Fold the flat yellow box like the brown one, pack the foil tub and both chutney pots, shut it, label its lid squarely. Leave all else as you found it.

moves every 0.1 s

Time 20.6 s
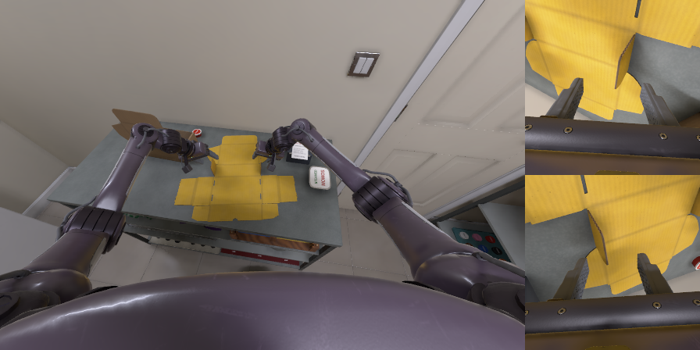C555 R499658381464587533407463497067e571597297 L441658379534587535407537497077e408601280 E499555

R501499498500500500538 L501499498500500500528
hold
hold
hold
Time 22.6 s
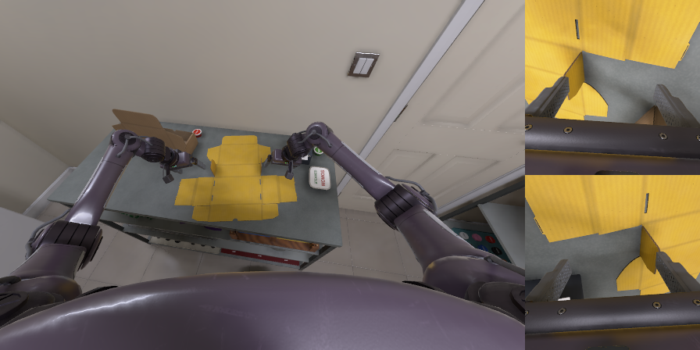C555 R520662369477593530403477496105e585599291 L422662365520593531403523496105e398601270 E499555

R525520463497500491500 L480519462497501509500e483500475
R522523466497499491500 L482522465497501509500
R515526476498499492500 L488526476498500507500
R508529487499500494500 L495528487498500506500
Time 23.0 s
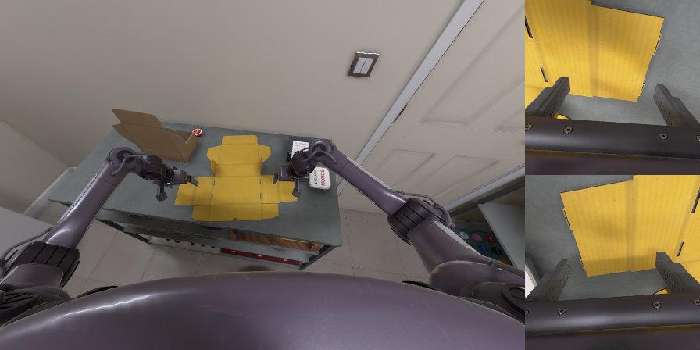C555 R528672356489596527401490496105e591602285 L414672352509596527401510496105e392601260 E499555

R502524495499500496500 L500523495
R497516498 L506515499
R494506499 L508507499
R493501498 L508501498
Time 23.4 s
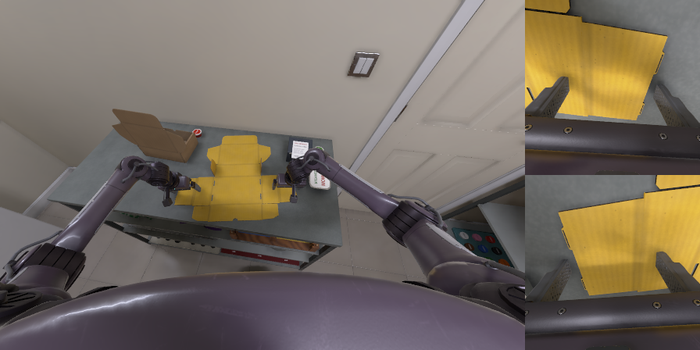C555 R528679355493596526400494496105e588604285 L415679351505596526400507496106e394603259 E499555

R492500499 L509500498
R492500499 L509500499
L507500500
R497499499
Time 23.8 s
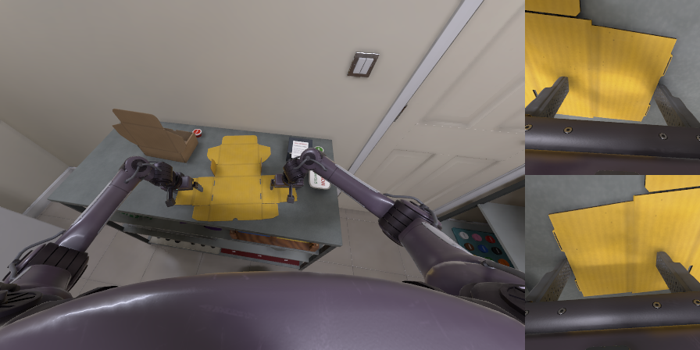C555 R526679355494596526400495497106e586604286 L417679351505596526400506496107e395604260 E499555

R497497499 L505497499
R497493499 L505493499
R496488499 L505488500
R494484499 L507484500
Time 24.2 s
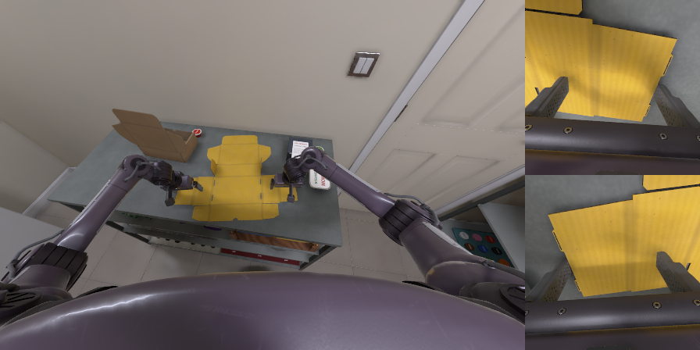C555 R526677355494596526400495497106e587604285 L417677351505597526400506496107e394603260 E499555

R492481499e497495507 L509481499
R489479498e495494508 L512480500
R484478498 L516479500
R485480498 L516480500
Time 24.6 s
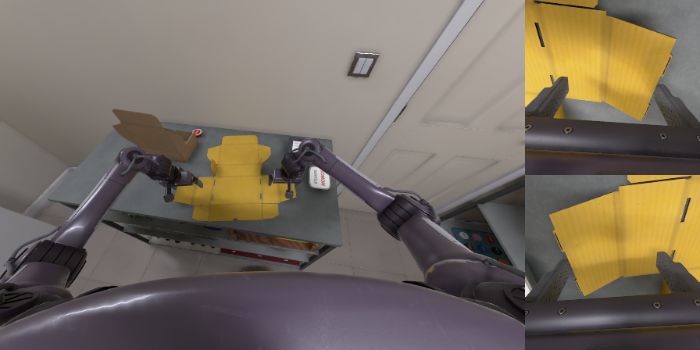C555 R523669355494596526400495497107e585602289 L420669351504596526400505496107e394602262 E499555

R499486499 L502486500
R517494500 L484494499
R528508500 L474508498
R529521500 L474521497
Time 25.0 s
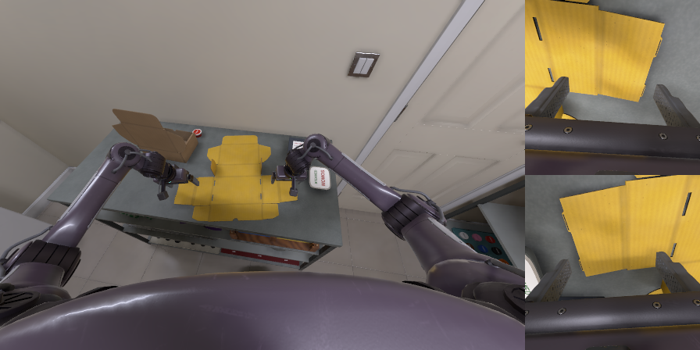C555 R528668355493596526400494496105e589601287 L415668351506596526400507496105e392601260 E499555

R519528499500500502500 L483526498
R506525499500500503500 L495525499501500498500
R494513499500500507500 L508513500501500493500
R486501499500500512500 L515500499500500489500
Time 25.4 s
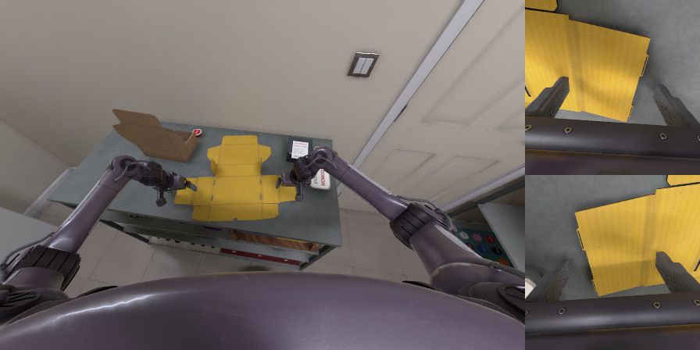C555 R531677355487596525401488496105e592603282 L412678351511596526401512496105e393602258 E499555

R485494498500500514500 L516493499500500487500
R487492498500500513500 L515493499501500487500
R490494498500500510500 L512494499501500490500
R492495499500500507500 L509495499500500493500
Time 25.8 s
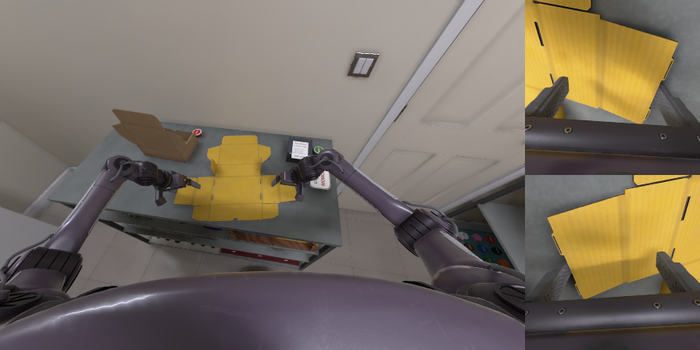C555 R526675355471592525404471497106e594605279 L417675351527592527404529496107e393603258 E499555

R491492498500500505500 L510492500500500495500
R488486498500499505500 L513486500500501496500
R484476498500499506500 L517477499501501495500
R480468498500499507500 L520470500501501493500e496494504
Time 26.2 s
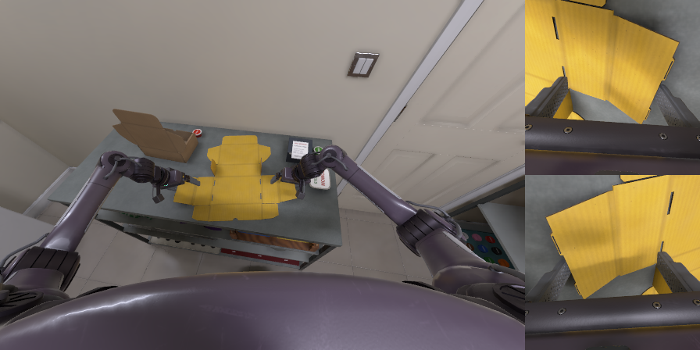C555 R524669355467591525406466497106e595604280 L419669351531591527406533496107e392602258 E499555

R477465498500499507500 L523466500500501493500e490486507
R476463498500500506500e494494512 L523462501500500494500e486478509
R471463498 L529463500e488477510
R467467497 L533467499e492479514
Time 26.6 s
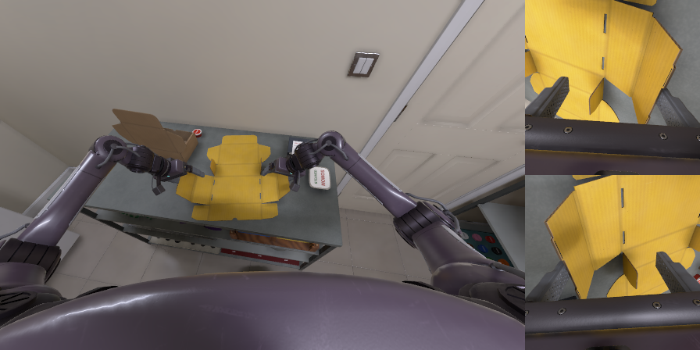C555 R513654354460588525408460497105e592602284 L430654351537589527408540496106e387594261 E499555

R464473497500499500500e477491524 L537473499500500500500e496482517
R461479497500499499500e476485527 L540480500500500501500e503488521
R461487498500500496500e473481528 L540488501500501504500e509493524
R468494498500500494500e472481525 L534494501500501506500e511493525
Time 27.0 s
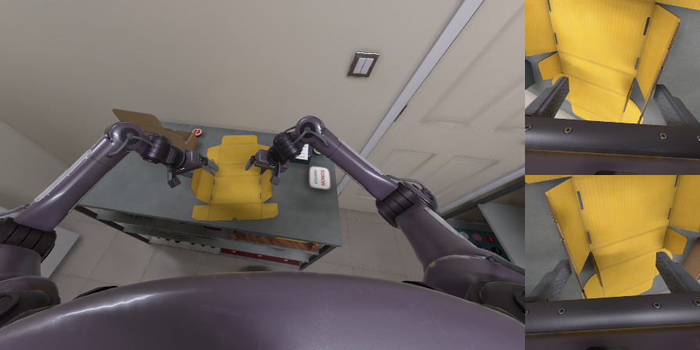C555 R497645354463590525407463496105e582596295 L446645352534590527407537496105e387588269 E499555

R497496499500500493500e491480517 L505496499500500507500e502487514
R527496500501500492500e513476510 L475496498500500508500e491481502
R543499500501500490500e522474506 L460499497500500510500e488480496
R543503498500500490500e519476504 L460502496500500510500
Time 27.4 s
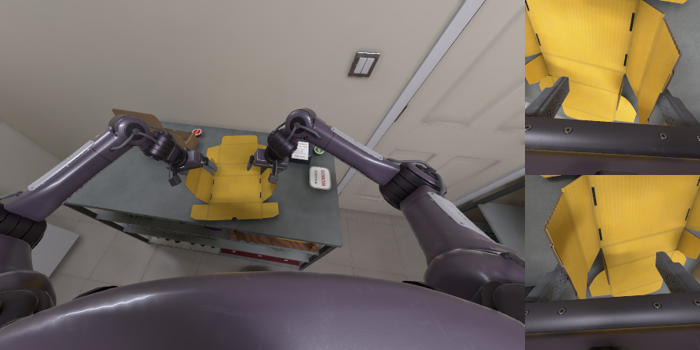C555 R504644354475594525403476496105e585586300 L440644351523594527403525496105e385580270 E499555

R527503499500500494500e511485502 L475502497500500506500
L491501499
L499501500500500501500
L501500499
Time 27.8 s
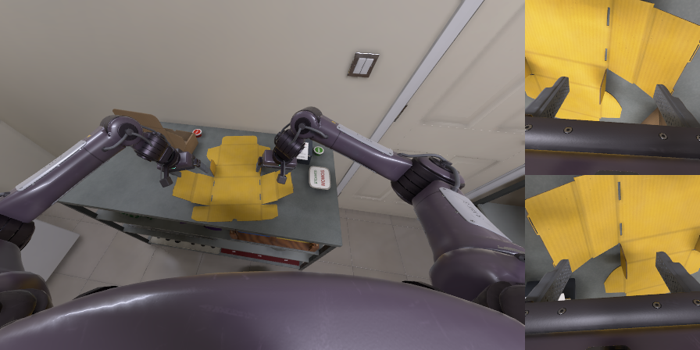C555 R510645354480595525402481496105e588582300 L433645351518595527402519496105e383579269 E499555

hold
R502499495500500500460 L501499495500500500460
R505503477502500498460e510494498 L498503477501500502460
R508508457503501497460e519487496 L495508457502500503460
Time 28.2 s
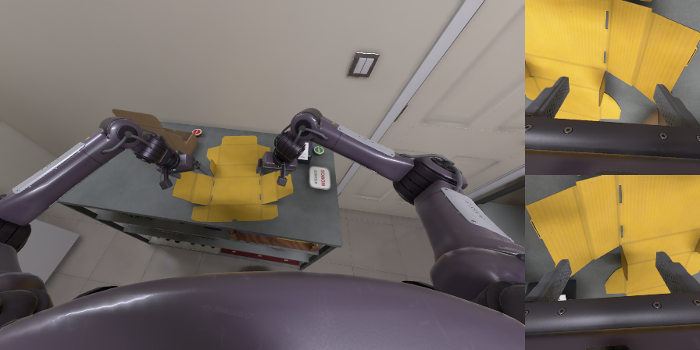C555 R511646350482595526402482496105e590581299 L433646347516595527402518496104e381578266 E499555

R510510447503501496500e518494493 L493510447503500504460
R509514448503500496464e512505491 L494513448503499504466
R506528461502500496500e504514491 L498527461503499504500
R502541478502501496500 L501540478503500504500
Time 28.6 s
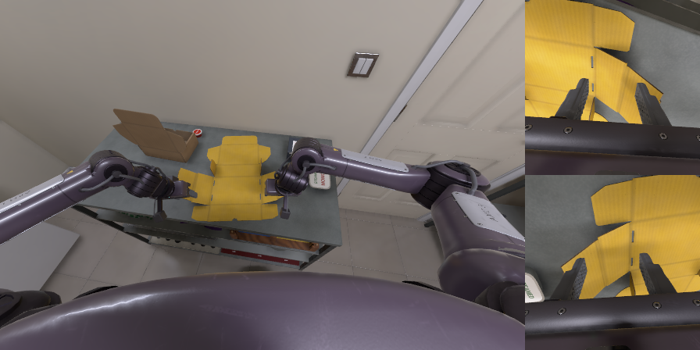C555 R514654331487594531401488496065e595582297 L430654328510594531401512496055e374572253 E499555

R500549495502501496500 L502548496502500504500
R498550506503500497500 L502549506502500504500
R498539506502500498500 L503539505
R498527500 L504527500
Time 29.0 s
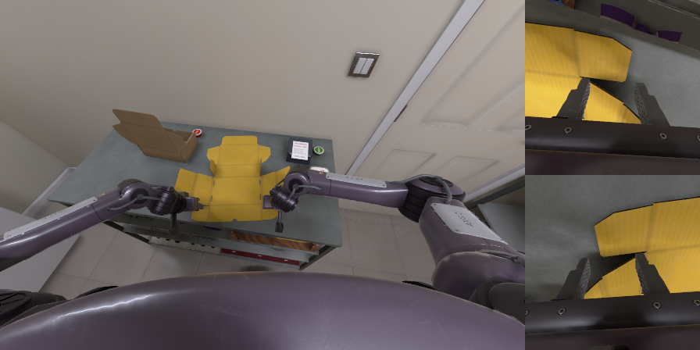C555 R513674330493594534400493497055e592591293 L431674327505594534400507496055e377581252 E499555

R499517498 L503517498
R500512498 L503512498
R497505499 L505505500
R494501499 L507501500
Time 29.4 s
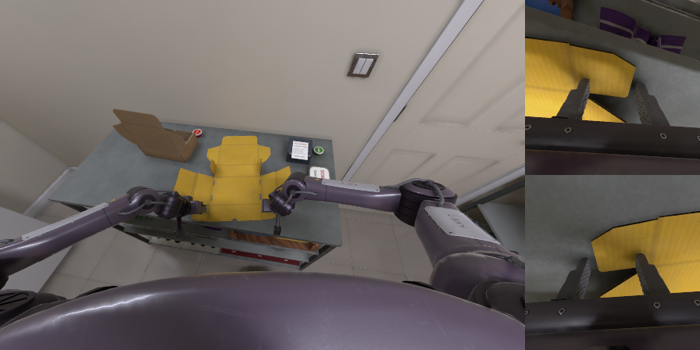C555 R512680330493594534400494497056e590593293 L432680327505594534400507497055e379584254 E499555

R492501499 L508500500
R492501500 L509500500
R493501500
R495500500
